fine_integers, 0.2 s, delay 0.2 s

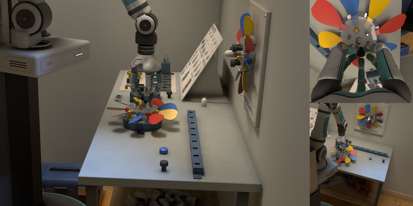R 446 128 105, 0 0 -100, -62 78 0, 28, tips 0 -22 147, 21 -7 146, 13 18 147, -13 18 147, -21 -7 147. Camera 1183 -1358 614, -40 86 -31, 90 43 3
44627,12764,10528,10326,-29645,23,2800,0,-2236,14695,2072,-738,14629,1289,1793,14678,-1259,1751,14665,-2102,-716,14658

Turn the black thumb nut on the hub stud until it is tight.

44686,12717,10442,21295,-23132,-27,2776,0,-2231,14698,2039,-719,14687,1326,1736,14697,-1273,1784,14680,-2028,-672,14652
